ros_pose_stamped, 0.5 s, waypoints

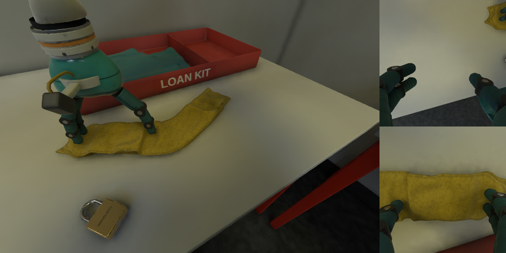R 423 -76 829, 0 -1 -100, 57 82 -1, 120, tips 0 -68 147, 12 69 148, -12 69 148. L 425 219 987, 15 -10 -98, -52 -85 1, 78, tips 0 48 146, 12 -47 147, -12 -47 147. Base. Head -40 45. Camera 170 -53 1046, 54 -46 -71, -64 -77 0
right_pose: {position: {x: 0.4226, y: -0.0756, z: 0.8289}, orientation: {x: 0.296, y: 0.955, z: -0.004, w: 0.001}}
right_gripper: {position: 0.1200}
right_thumb: {thumb_x: 0.0000, thumb_y: -0.0683, thumb_z: 0.1466}
right_index: {index_x: 0.0115, index_y: 0.0688, index_z: 0.1478}
right_middle: {middle_x: -0.0115, middle_y: 0.0690, middle_z: 0.1476}
left_pose: {position: {x: 0.4248, y: 0.2187, z: 0.9875}, orientation: {x: 0.958, y: -0.271, z: 0.085, w: 0.028}}
left_gripper: {position: 0.0781}
left_thumb: {thumb_x: 0.0000, thumb_y: 0.0482, thumb_z: 0.1456}
left_index: {index_x: 0.0115, index_y: -0.0473, index_z: 0.1469}
left_middle: {middle_x: -0.0115, middle_y: -0.0468, middle_z: 0.1466}
base: {forward: 0.0000, left: 0.0000, turn_left: 0.000}
head: {pan: -0.699, tilt: 0.786}

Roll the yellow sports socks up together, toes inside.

right_pose: {position: {x: 0.4322, y: -0.0615, z: 0.8450}, orientation: {x: 0.296, y: 0.955, z: -0.011, w: 0.002}}
right_gripper: {position: 0.1158}
right_thumb: {thumb_x: 0.0000, thumb_y: -0.0663, thumb_z: 0.1460}
right_index: {index_x: 0.0115, index_y: 0.0679, index_z: 0.1468}
right_middle: {middle_x: -0.0115, middle_y: 0.0679, middle_z: 0.1470}
left_pose: {position: {x: 0.4247, y: 0.2190, z: 0.9872}, orientation: {x: 0.958, y: -0.271, z: 0.085, w: 0.029}}
left_gripper: {position: 0.0784}
left_thumb: {thumb_x: 0.0000, thumb_y: 0.0477, thumb_z: 0.1456}
left_index: {index_x: 0.0115, index_y: -0.0470, index_z: 0.1469}
left_middle: {middle_x: -0.0115, middle_y: -0.0467, middle_z: 0.1466}
base: {forward: -0.0003, left: -0.0001, turn_left: 0.000}
